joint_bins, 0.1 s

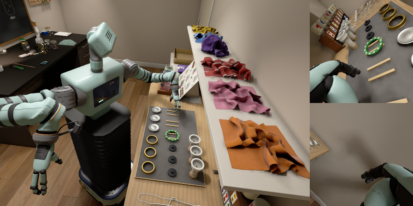R joints 112 117 -84 127 -145 125 -136, 359 -460 321, 0 0 -100, 50 -87 0, 81, tips 13 -10 103, 18 89 104, 3 90 105. L joints -3 53 23 129 105 -102 20, 356 358 107, -2 1 -100, -82 57 2, 81, tips 13 17 99, 18 -93 103, 3 -97 101. Torso joints 254. Base. Camera 758 -533 852, -42 67 -61, 81 58 7

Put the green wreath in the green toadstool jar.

128 128 128 128 128 129 128 255 128 128 128 128 128 128 128 128 128 143 123 109 126 117 129 134 255 128 128 128 128 128 128 128 128 128 128 128 128 128
